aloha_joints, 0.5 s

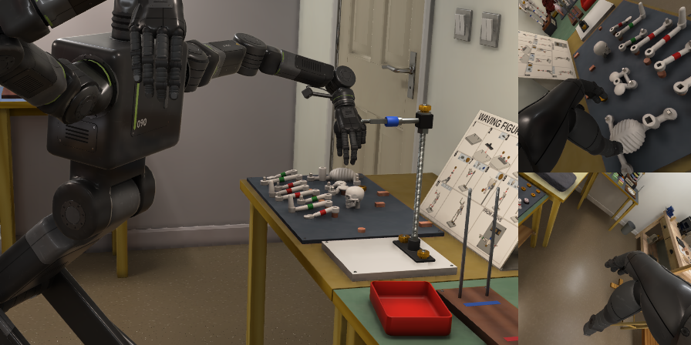R joints 157 67 -114 101 -102 115 -103, 405 -456 430, 0 0 -100, 50 -86 0, 96, tips 15 -12 123, 21 106 124, 4 106 125, -13 107 122, -28 104 102. L joints 70 93 -86 52 143 -79 -108, 299 677 77, 4 3 -100, -58 81 0, 80, tips 15 1 124, 24 -94 125, 6 -94 125, -10 -40 66, -22 -39 60. Torso joints 229. Base. Camera 1025 -1500 617, -40 88 -25, 91 42 3
[1.220, 1.618, -1.503, 0.903, 2.491, -1.385, -1.878, 0.83, 0.015, 0.001, 0.124, 0.024, -0.094, 0.125, 0.006, -0.094, 0.125, -0.010, -0.040, 0.066, -0.022, -0.039, 0.060, 2.737, 1.168, -1.995, 1.763, -1.773, 2.006, -1.790, 1.00, 0.015, -0.012, 0.123, 0.021, 0.106, 0.124, 0.004, 0.106, 0.125, -0.013, 0.107, 0.122, -0.028, 0.104, 0.102, 0.229, 0.000, 0.000, 0.000]

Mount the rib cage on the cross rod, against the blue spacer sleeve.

[1.168, 1.512, -1.534, 0.644, 2.548, -1.514, -2.004, 0.83, 0.015, 0.001, 0.124, 0.024, -0.094, 0.125, 0.006, -0.094, 0.125, -0.010, -0.040, 0.066, -0.021, -0.039, 0.059, 2.737, 1.168, -1.995, 1.763, -1.773, 2.006, -1.790, 1.00, 0.015, -0.012, 0.123, 0.021, 0.106, 0.124, 0.004, 0.106, 0.125, -0.013, 0.107, 0.122, -0.028, 0.104, 0.102, 0.229, 0.000, 0.000, 0.000]
